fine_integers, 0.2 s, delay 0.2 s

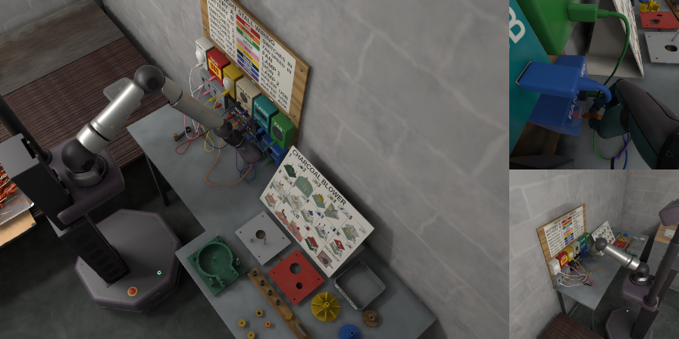R 681 -238 54, 61 5 -79, -14 -98 -17, 0, tips 9 38 123, 16 57 126, 7 45 63, -10 43 56, -22 42 51. Base. Camera 30 -981 1634, 32 39 -87, 79 -62 1
68117,-23798,5411,-28554,2835,-9610,0,913,3825,12297,1574,5722,12643,650,4513,6256,-997,4301,5589,-2200,4196,5063,0,0,0

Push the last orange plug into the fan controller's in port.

68541,-23276,5355,-28428,2666,-9693,0,1851,6805,10915,2334,2151,10722,646,4516,6249,-1011,4238,5559,-2142,4157,5097,10,0,3
